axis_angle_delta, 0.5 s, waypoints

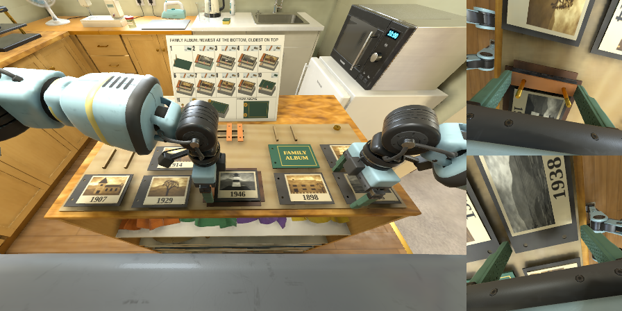R 392 -323 32, -2 -1 -100, -100 -1 2, 106. L 400 64 37, 0 1 -100, 100 0 0, 95. Base. Head 0 52. Camera 184 0 436, 62 0 -79, 0 -100 0

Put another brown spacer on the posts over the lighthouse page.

right position: 0.0 0.0 -0.3; rotation: -0.32 -0.15 0.93 0.5; gripper: 10.7
left position: 0.0 0.0 -0.5; rotation: -0.42 -0.45 0.79 0.5; gripper: 9.0
base: 0.0 0.0 0.0
head: -0.1 -0.1
